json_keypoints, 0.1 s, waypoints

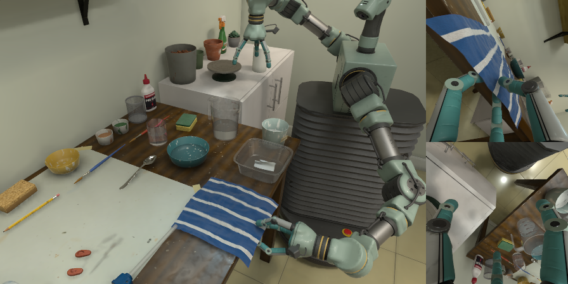R 449 45 244, 0 0 -100, 0 100 0, 142, tips 0 -82 147, 71 41 147, -71 41 147. L 289 706 1, 97 -21 -9, 9 -2 100, 25, tips 0 12 146, 25 -15 147, -18 -11 147. Camera 247 1281 679, 25 -79 -57, -96 -29 -1
{"right": {"points": [449.3, 45.2, 363.8, 449.3, -35.8, 243.8, 449.3, 126.3, 243.8], "thumb": [0.0, -81.8, 146.7], "index": [70.7, 40.8, 146.7], "middle": [-70.7, 40.8, 146.7]}, "left": {"points": [171.6, 731.1, 11.7, 290.6, 706.0, 23.2, 286.5, 706.7, -21.8], "thumb": [0.0, 11.5, 146.1], "index": [24.5, -14.7, 146.7], "middle": [-18.5, -11.3, 146.6]}}

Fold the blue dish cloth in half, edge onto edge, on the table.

{"right": {"points": [451.0, 45.9, 363.1, 450.8, -35.2, 243.1, 451.0, 126.9, 243.1]}, "left": {"points": [171.8, 730.9, 10.4, 290.6, 706.0, 19.3, 286.7, 706.6, -21.9], "thumb": [0.0, 9.0, 146.1], "index": [22.3, -12.9, 146.6], "middle": [-15.9, -8.9, 146.3]}}
